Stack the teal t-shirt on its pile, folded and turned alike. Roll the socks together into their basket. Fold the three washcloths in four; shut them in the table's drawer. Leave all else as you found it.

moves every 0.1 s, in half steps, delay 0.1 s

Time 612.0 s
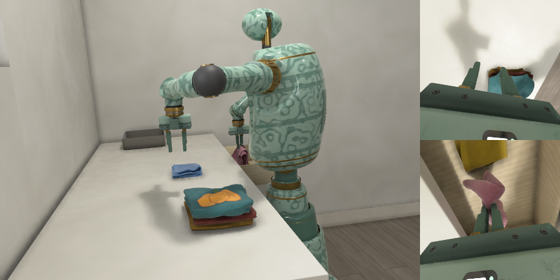C513 R532624743500600500599500514008e586524761 L465581566500600500600500499041e498516502

hold
hold
hold
hold
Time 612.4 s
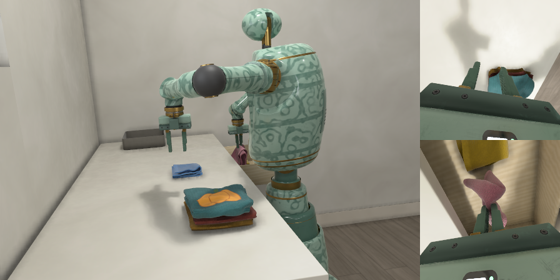C513 R531623743500600500599500514008e586524761 L465581566500600500600500499041e498516502

hold
hold
hold
hold
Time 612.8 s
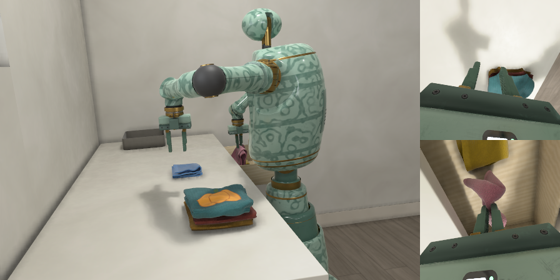C513 R531624743500600500599500514008e586524761 L465581566500600500600500499041e498516502

hold
hold
hold
hold
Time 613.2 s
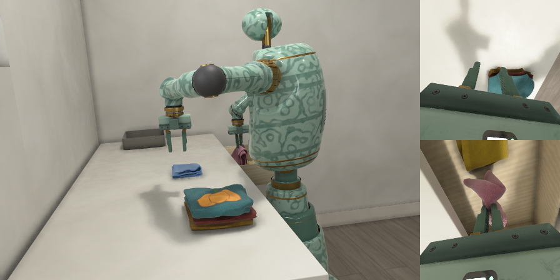C513 R531624743500600500599500514008e586524761 L465581566500600500600500499041e498516502

hold
hold
hold
hold
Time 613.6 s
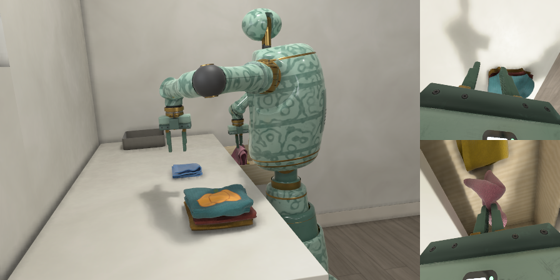C513 R531624743500600500599500514008e586524761 L465581566500600500600500499041e498516502

R493500501498500508500
R485500504495500515500
R479500505493498523500
R477502506492498529500
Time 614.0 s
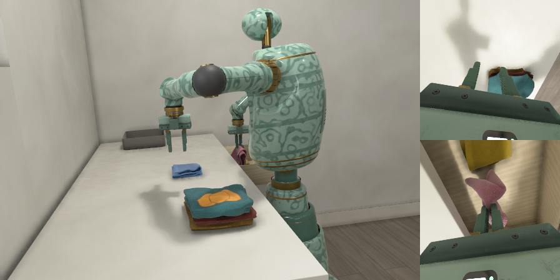C513 R530624743495600499599505514008e587524761 L465581566500600500600500499041e498516502

R480502504491500531500
R486502502492500529500
R496508500495500520500
R504516500496500512500
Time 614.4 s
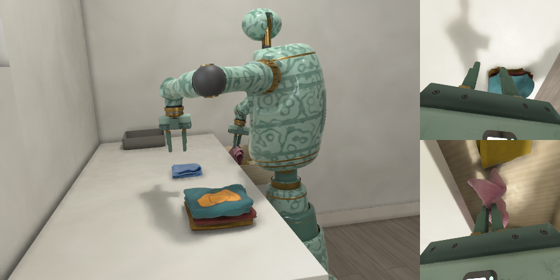C513 R526624744474596493595526514008e590521760 L465581566500600500600500499041e498516502

R511526501499500506500
R514532503500500504500
R515534501497500505500
R517534502
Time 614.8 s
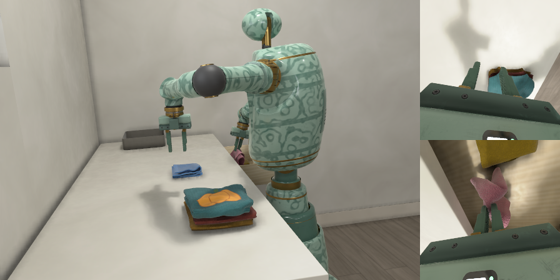C513 R527629744469595492594532514008e590522760 L465581566500600500600500499041e498516502

R519532503
R517528502
R516526504
R519528503
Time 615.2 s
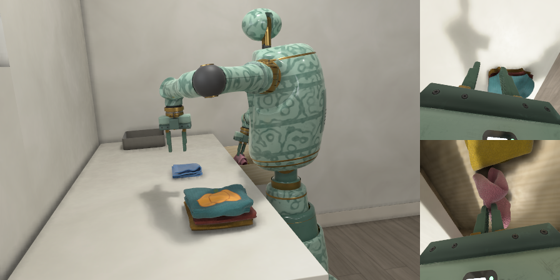C513 R531637745467594491593534513008e588525760 L465581566500600500600500499041e498516502

R519528503503500499500
R517526502
R514520503
R511512501
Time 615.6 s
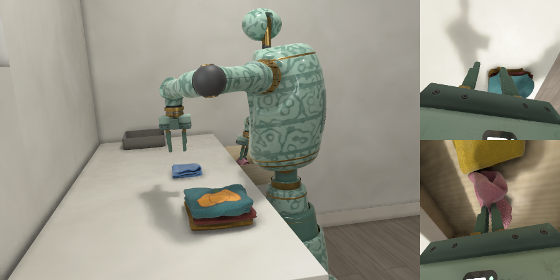C513 R534643745468594492593533514008e586528760 L465581566500600500600500499041e498516502

R506506501
hold
hold
hold
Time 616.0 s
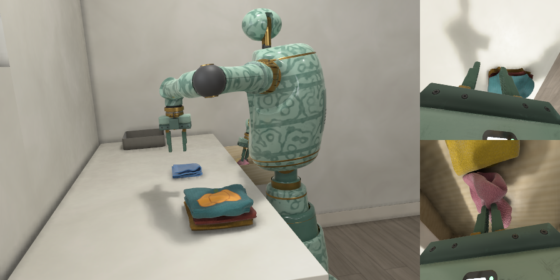C513 R536645745468594492593533514008e585529760 L465581566500600500600500499041e498516502

R504504502500500500500
R507508504499500497500
R512514504
R515516501501500498500
R519520503501500498500
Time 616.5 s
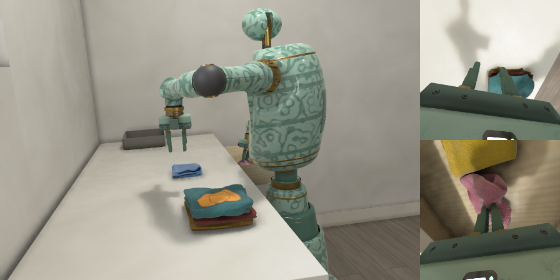C513 R537646746469595492594532513008e585530760 L465581566500600500600500499041e498516502

R519520503502500496500
R516518504
R518518505502500496500
R519518503503500495500
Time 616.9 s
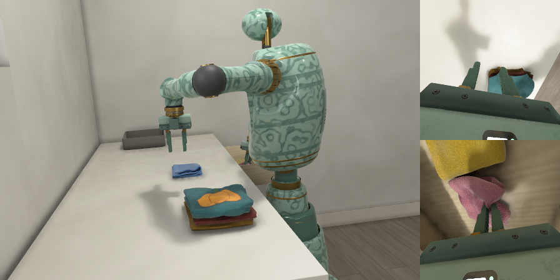C513 R541651747471595493595530514008e584532760 L465581566500600500600500499041e498516502

R519518503504500493500
R516514504504500493500
R513510502503500495500
R507506499
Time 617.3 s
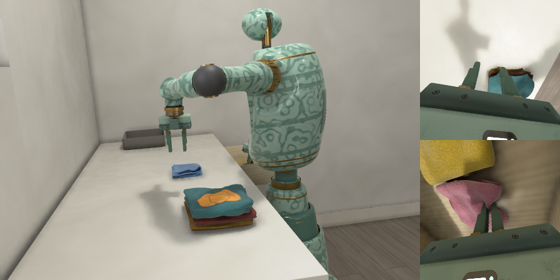C513 R544655747475597494596525514008e583534760 L465581566500600500600500499041e498516502

hold
hold
hold
R503500499500500500510
R506500501500500500515
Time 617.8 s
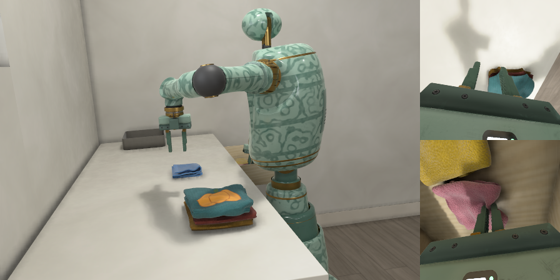C513 R545655747476597495596524514008e583535760 L465581566500600500600500499041e498516502

R511500501
R513500502500500500515
R513500502
R511498501500500500506
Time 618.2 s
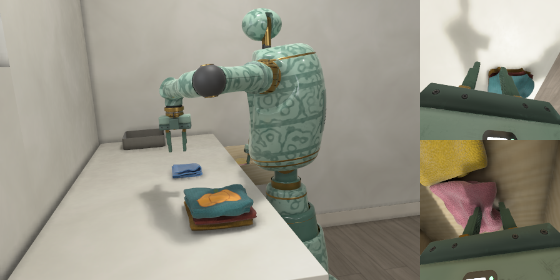C513 R547655748476597495596524514038e584534760 L465581566500600500600500499041e498516502

R511498501
hold
R504500502
R502500501
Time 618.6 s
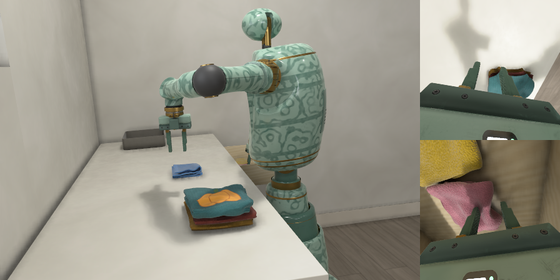C513 R549655748476597495596524514044e584534760 L465581566500600500600500499041e498516502

hold
hold
R503492499
R504482500
R506474501500502500500
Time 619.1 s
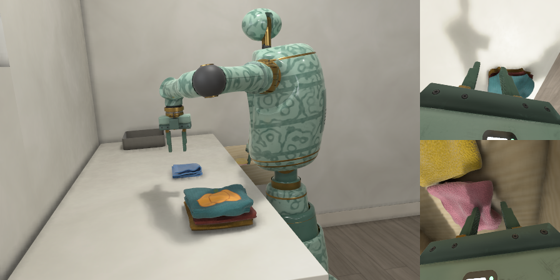C513 R549654748476597495596524514044e585533760 L465581566500600500600500499041e498516502

R504470500
R504468500501500498500
R503468499500498496500
R499470497501498494500
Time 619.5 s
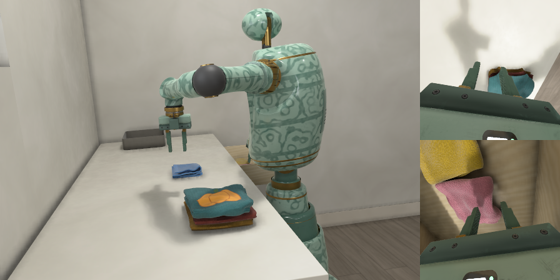C513 R550648748477597496596523514044e588528760 L465581566500600500600500499041e498516502

R496470494502498492500
R495472488503498490500
R491472487503498490500
R488474483503498490500
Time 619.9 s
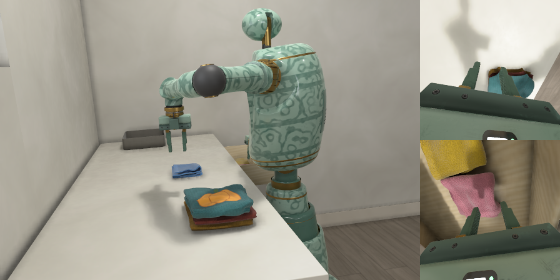C513 R549642746483599497597517516044e590524760 L465581566500600500600500499041e498516502

R485474481503498490500
R484474478503498490500
R481476479502500492500
R485482481501500494500
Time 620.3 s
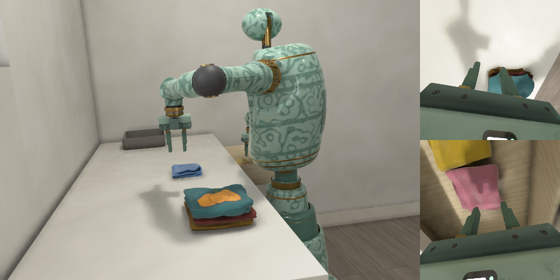C513 R546636742491600499598510517044e590522760 L465581566500600500600500499041e498516502

R487488487502498496500
R493494492
R497498496501500498500
R500500500
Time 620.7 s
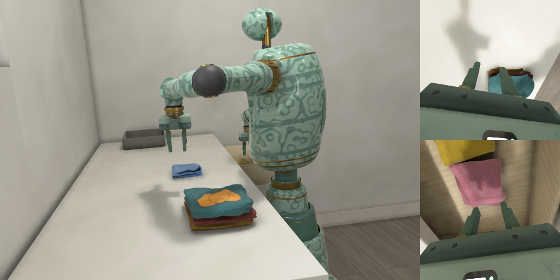C513 R544634740493600499598507518044e589523760 L465581566500600500600500499041e498516502

hold
R500496500
R496474500500494500500
R491450500500488500500
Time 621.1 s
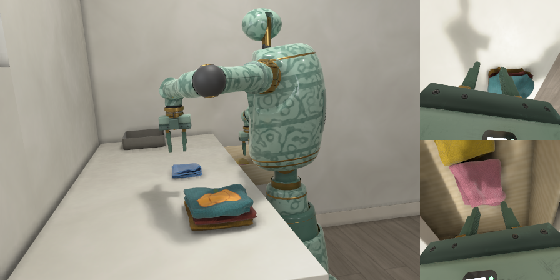C513 R544633740494600499598506518044e589523760 L465581566500600500600500499041e498516502

R485426499499482497500
R477416497500476496500
R469422495500472496500
R464436491499470497500
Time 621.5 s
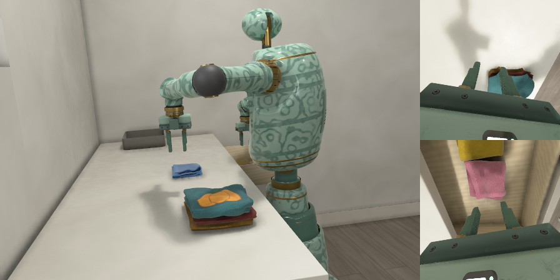C513 R540617739496600499594504533044e593516759 L465581566500600500600500499041e498516502

R454446486496468498500
R445452481496466498500
R438456476496466498500
R436462472496466498500
